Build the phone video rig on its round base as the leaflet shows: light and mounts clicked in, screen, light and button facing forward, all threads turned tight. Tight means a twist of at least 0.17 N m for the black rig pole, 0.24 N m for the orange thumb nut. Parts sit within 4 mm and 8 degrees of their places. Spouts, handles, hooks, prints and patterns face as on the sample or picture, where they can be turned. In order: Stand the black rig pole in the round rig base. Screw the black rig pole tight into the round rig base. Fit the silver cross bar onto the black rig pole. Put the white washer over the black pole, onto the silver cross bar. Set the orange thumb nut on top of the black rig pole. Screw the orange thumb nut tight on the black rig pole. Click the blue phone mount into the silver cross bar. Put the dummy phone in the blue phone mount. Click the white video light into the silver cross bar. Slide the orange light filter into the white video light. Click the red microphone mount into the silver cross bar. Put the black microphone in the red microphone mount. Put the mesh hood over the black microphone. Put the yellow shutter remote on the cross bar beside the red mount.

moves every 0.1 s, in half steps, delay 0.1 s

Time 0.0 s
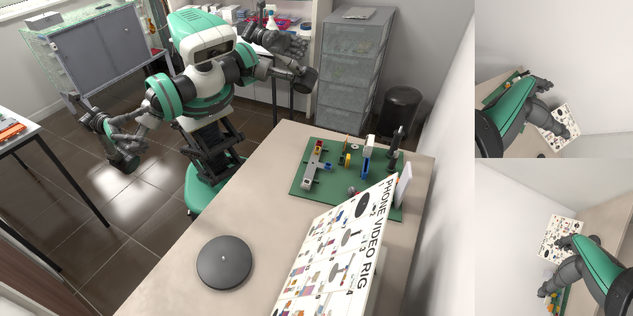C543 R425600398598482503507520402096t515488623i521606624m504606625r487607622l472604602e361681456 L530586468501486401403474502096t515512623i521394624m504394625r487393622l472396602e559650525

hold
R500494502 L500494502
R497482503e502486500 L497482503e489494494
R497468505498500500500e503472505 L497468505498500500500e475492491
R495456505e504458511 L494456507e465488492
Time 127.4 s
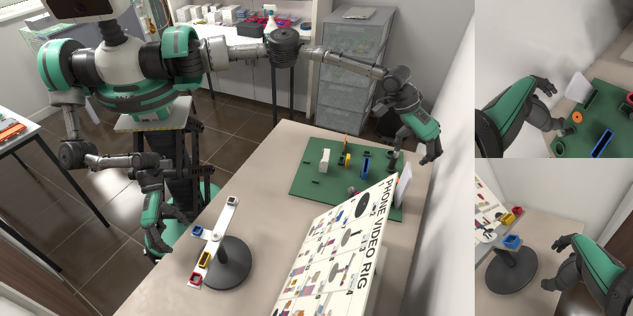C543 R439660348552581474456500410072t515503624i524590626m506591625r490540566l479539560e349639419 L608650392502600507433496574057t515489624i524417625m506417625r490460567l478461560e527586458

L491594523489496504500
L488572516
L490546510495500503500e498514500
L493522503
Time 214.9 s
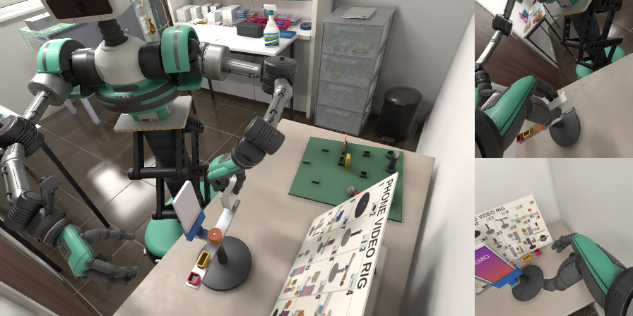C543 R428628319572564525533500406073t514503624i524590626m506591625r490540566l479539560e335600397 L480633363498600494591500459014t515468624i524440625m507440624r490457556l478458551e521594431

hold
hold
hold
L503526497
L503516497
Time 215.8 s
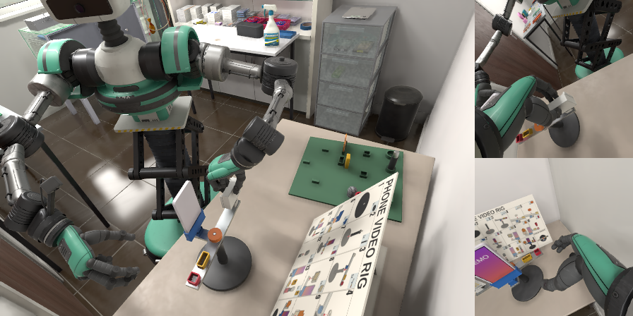C543 R429628319572564525533500406073t514503624i524590626m506591625r490540566l479539560e335600397 L480633363498600495591500459014t515468624i523440625m507440625r490457556l478458551e521595431

L500488498
hold
hold
L498490502
hold
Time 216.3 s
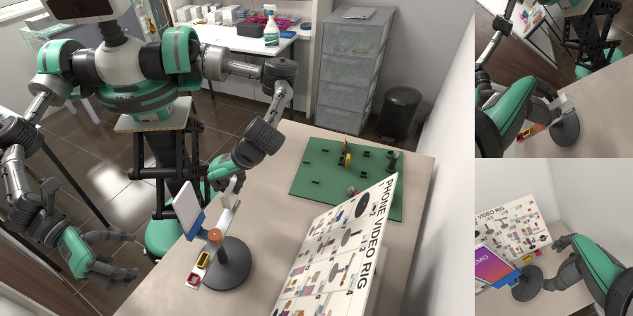C543 R429628318572564525533501406073t514503624i524590626m506591625r490540566l479539560e335600397 L480632362498600495591500459014t515468624i524440625m507439625r490457556l478458551e520595430

hold
Lt502477492i498511496m499512495
Lt501492498i499504499m500504499
L500490502t500501500i500499500m500499500
Li500499500
Lt500501499i500498499m500498499
L500500502500500500500t500502499i500498499m500498499
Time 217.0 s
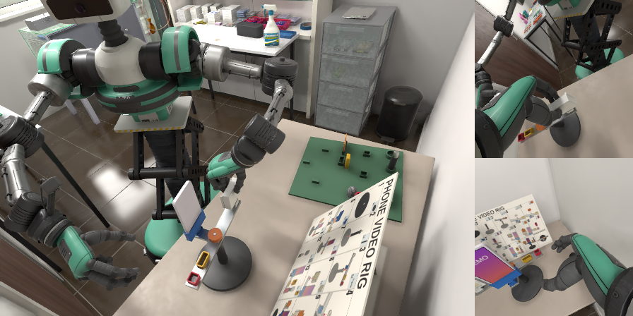C543 R429628319572564525533500406073t514503624i524590626m506591625r490540566l479539560e335600397 L480631362498600495591500459018t515471624i523438625m507438626r490457556l478458551e520594430

Lt500505500i500495500m500494500r500501501l500501501
L500498502t500507500i500493500m500493500r500501502l500500503
L500484502t500505501i500494501r500502506l500501504
L502468502m499497500r500501504l501503504
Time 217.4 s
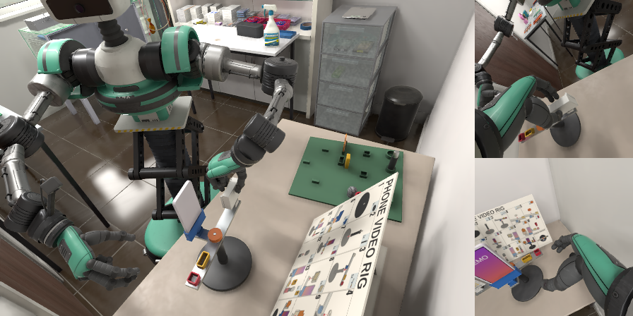C543 R429628318572564525533501406073t514503624i524590626m506591625r490540566l479539560e335600397 L480631363498600495591500459030t515476624i523432625m507431625r490458557l478458553e520594430

L501454504r500503504l501502505
L503454507r500502503
L513470515r500501503
L529492525l500500502
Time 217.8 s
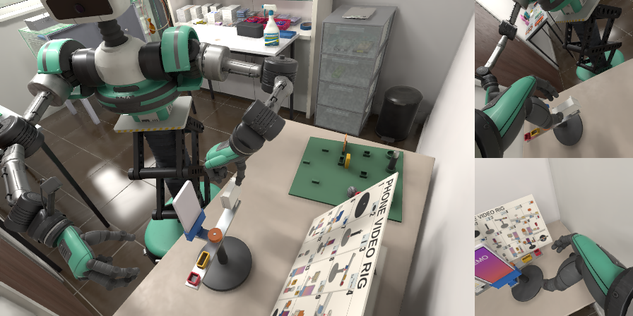C543 R429628318572564525533500406073t514503624i524590626m506591625r490540566l479539560e335600397 L481622364498600495591500459034t515478625i523429626m506429625r490461563l479461558e521592431

L552508542
L570516554r500499501
L580520564r500499501
L582522567502500498500r500499501
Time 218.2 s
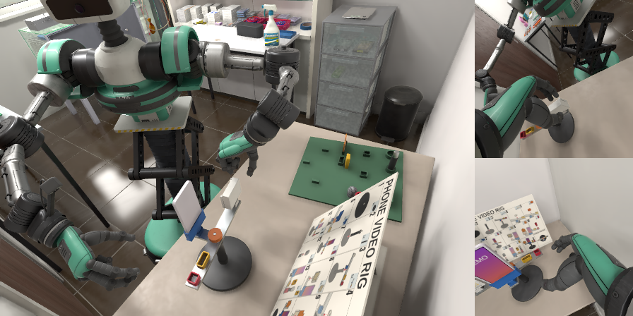C543 R429628318572564526533501406073t514503624i524590626m506591625r490540566l479539560e335600397 L492624372498600495591500459034t515478625i523429626m506429625r490460565l478461560e525586443

L584524567505500495500
L582526565508500493500
L582528565508500493500
L582530565508500493500
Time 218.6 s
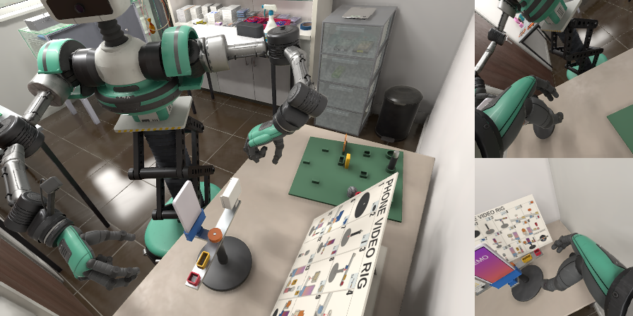C543 R429628319572564525533500406073t514503624i524590626m506591625r490540566l479539560e335600397 L509629386501600498591499459034t515478625i523429626m506429625r490460566l478461560e527578456

L584530565508500493500
L582530565508500493500e497482532
L582532567508500493500
L580534564508500493500
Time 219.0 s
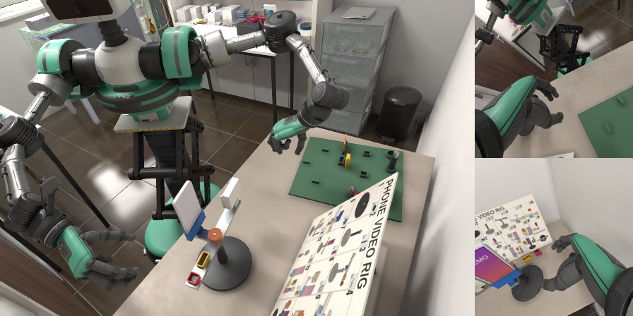C543 R429628319572564525533500406073t514503624i524590626m506591625r490540566l479539560e335600397 L526635399504600503591497459034t515478625i523429626m506429625r490460566l478461560e526573463

L582534565508498493500
L582534565508498493500
L582534565508500493500
L580534564508500493500
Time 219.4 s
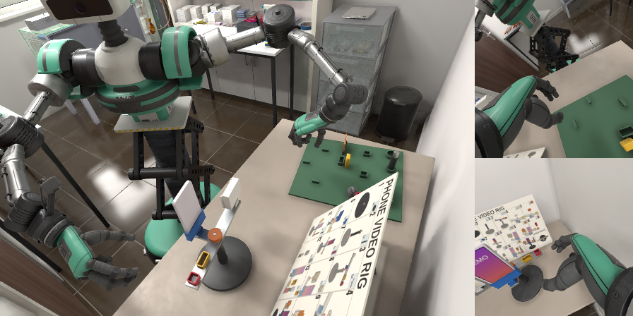C543 R429628318572564525533500406073t514503624i524590626m506591625r490540566l479539560e335600397 L543643412508599508592496460034t515478625i523429626m506429625r490460566l478461560e526571465

L580534564505500495500
L582534565503500497500
L582532565
L580532564
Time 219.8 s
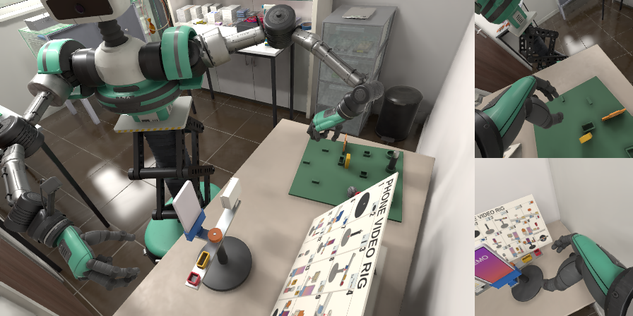C543 R429628318572564525533500406073t514503624i524590626m506591625r490540566l479539560e335600397 L560650425510599511591495460034t515478625i523429626m506429625r490460566l478461560e526573464

L577530562
L570528554
L553520540
L533512526
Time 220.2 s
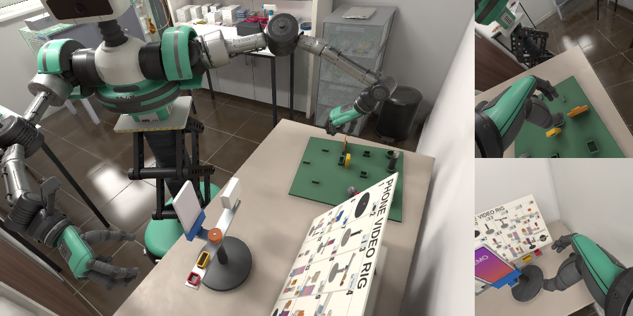C543 R429628319572564525533500406073t514503624i524590626m506591625r490540566l479539560e335600397 L575656437510599510592495460034t515478625i523429626m506429625r490460566l478461560e527579459

L515506514
L505502505
hold
hold
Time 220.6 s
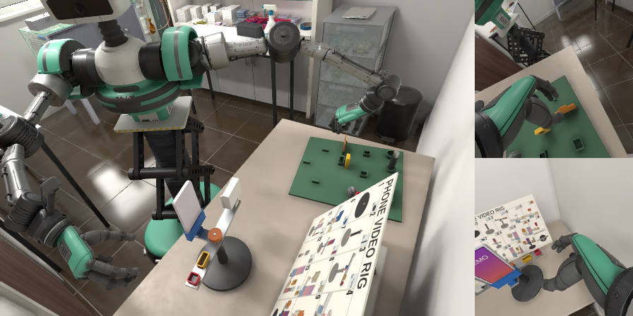C543 R429628318572564525533500406073t514503624i524590626m506591625r490540566l479539560e335600397 L578657439510599510591495460034t515478625i523429626m506429625r490460566l478461560e527581457

hold
L502514502502498498500t500494500i500506500m500505500
L505530505m500510500
L505536503500498498500t500494500i500506500m500505500
L503532503t500495500i500506500m500505500
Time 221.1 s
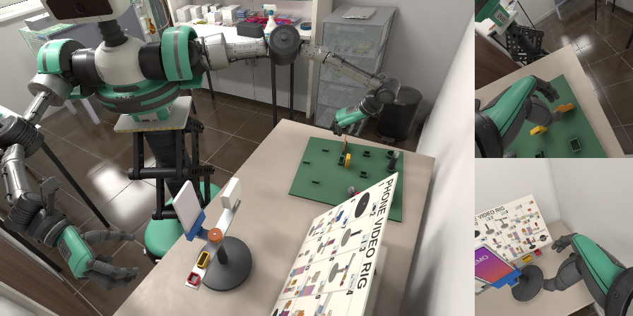C543 R429628319572564525533500406073t514503624i524590626m506591625r490540566l479539560e335600397 L579662440511599512592494461021t515472625i524435626m506437625r490460566l478461560e527584455

L502520502t500495500
Lt500495499i500503499m500503499
Lt501484495i499508497m500509497r500500498l500500498
Lt500499500i501500500m500501500r500500501l501500500
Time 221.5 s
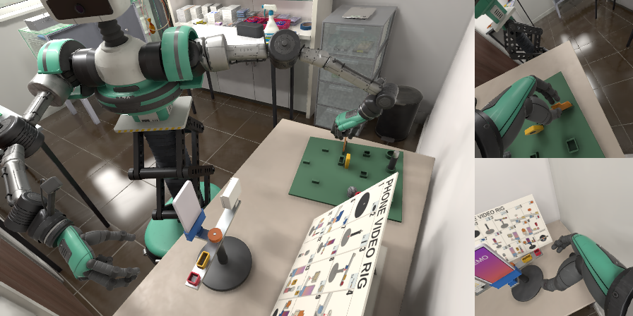C543 R429628319572564525533500406073t514503624i524590626m506591625r490540566l479539560e335600397 L579664441511599511592494461008t515464623i523441625m506441624r490460565l478461559e527585454

Lt500502501i500500501m500500501
Lt499507502i500501501m500497501l500500501
Li500504501m500499501
Lt500502500i500505500
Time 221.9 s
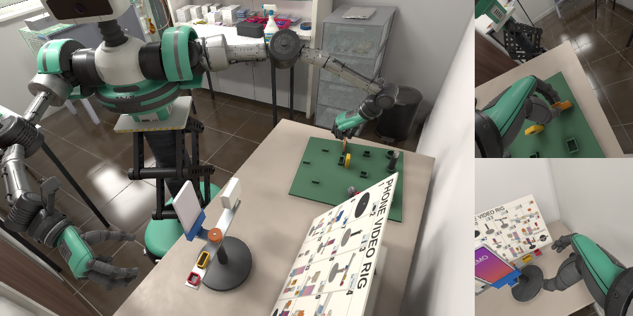C543 R429628318572564525533500406073t514503624i524590626m506591625r490540566l479539560e335600397 L579664440512599511592494461010t515467624i524443626m506441625r490460566l479461560e527585454

Li500506500
Lt500496499i500502499m500502499r500500499
Lt501491498i499503498m500504498r500500498l500500498
Lt500496500i500502500m500505500r499500500l501500500
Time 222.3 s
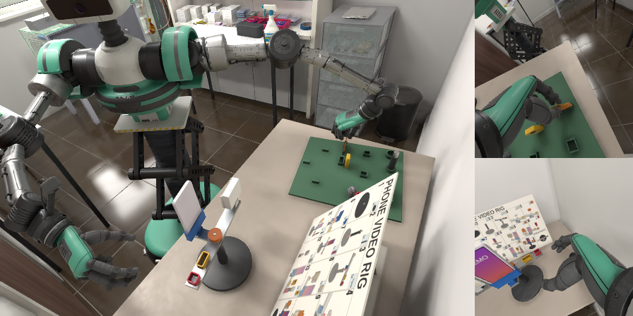C543 R429628318572564525533500406073t514503624i524590626m506591625r490540566l479539560e335600397 L579664440512599511592494461004t515464624i523448625m506442625r491460565l478461559e527585454

Lt500503501i500499501
Li500499500m500503501r500500501l500500501
Lt500501500i500500499
Lt500494499i500505499m500502499r500500499l500500499
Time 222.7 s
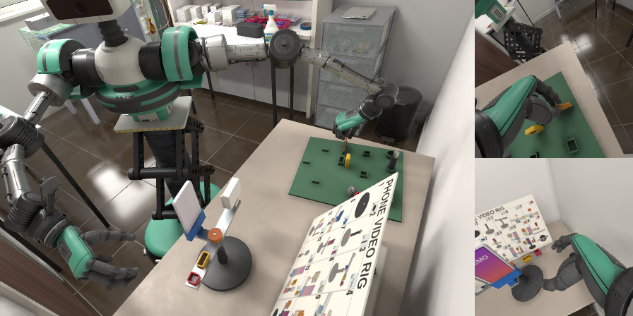C543 R429628318572564525533500406073t514503624i524590626m506591625r490540566l479539560e335600397 L579664440512599511592494461004t515466624i523447625m506446625r490460566l479461560e527585454

L500498500t501488497i499507498m500503498r500500497l501500497
L500486500t500498500i500502500m500503500r500500501l501500500
L500474500t500497499i499501499m500502499r500500501
L500466500t501492497i498504498m500504498r500499499l500500499
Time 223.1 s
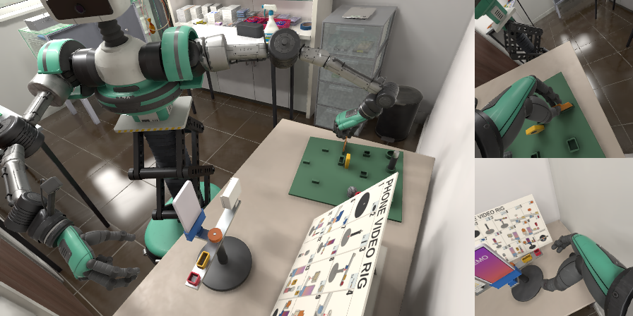C543 R429628318572564525533501406073t514503624i524590626m506591625r490540566l479539560e335600397 L580662440512599511592494461000t515464624i524449626m506448625r490460566l479461559e527584455

L498464500t501487495i498506497m499505497r500500497
L488464491t501488496r500500497l501500497
L474464480r500500497l501500497
L452460465r500500497
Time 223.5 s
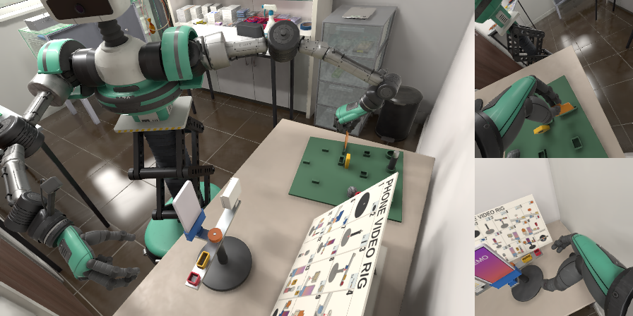C543 R429628319572564525533500406073t514503624i524590626m506591625r490540566l479539560e335600397 L577655438512599511592493461000t515462624i523449625m506448625r490460562l479461556e527579459

L435454451r500500497l500500498
L421448440r500500497l500500498
L415448437502498502500
L414450434r500499498l500499498
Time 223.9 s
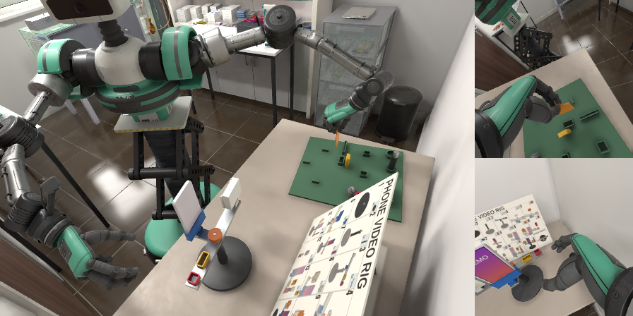C543 R429628319572564526533500406073t514503624i524590626m506591625r490540566l479539560e335600397 L562645428512599512592493461000t515462624i523449625m506448625r491460559l479461553e526571466

L414452434
L414452434
L414454434r499499499l500499499
L412456434499500504500
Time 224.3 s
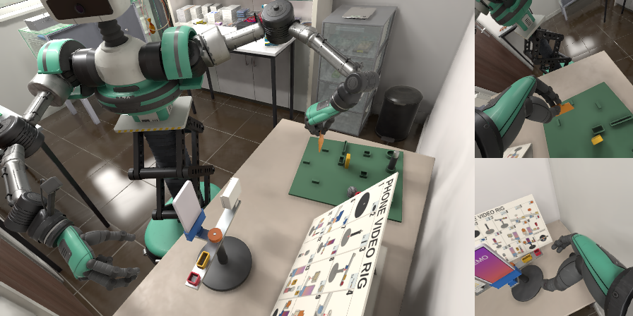C543 R429628319572564525533501406073t514503624i524590626m506591625r490540566l479539560e335600397 L545635414512598512592494461000t515462624i523449625m506448625r490459557l479460552e525569467

L412456434
L412456432r500499499l500499499
L412458432502498502500
L412460432
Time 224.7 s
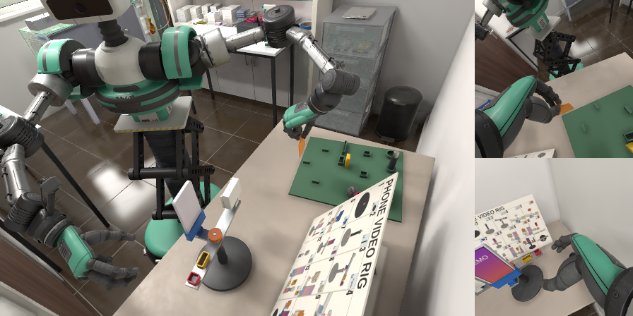C543 R429628319572564525533500406073t514503624i524590626m506591625r490540566l479539560e335600397 L527626401511599513592495461000t515462624i523449625m506448625r490458556l478458551e526573462

L412460434
L412460434500500502500
L417464437
L439476452499500504500
